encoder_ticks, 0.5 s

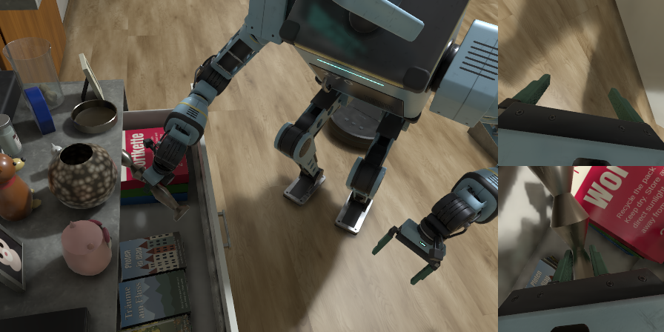R joints 49 36 -20 93 10 -84 109, 500 -451 224, 10 -40 -91, -99 -5 -9, 31. L joints 8 39 2 134 35 -64 26, 369 298 316, 35 -24 -91, 0 -97 25, 110. Torso joints 27. Camera 1078 227 1214, -61 -34 -71, -56 83 8
2603,2460,1826,3101,2164,1095,3285,31,2142,2494,2071,3576,2448,1318,2347,110,27

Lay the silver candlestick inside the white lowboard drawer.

2660,2469,1782,2978,2297,1218,3040,0,2142,2494,2071,3576,2448,1318,2346,110,27
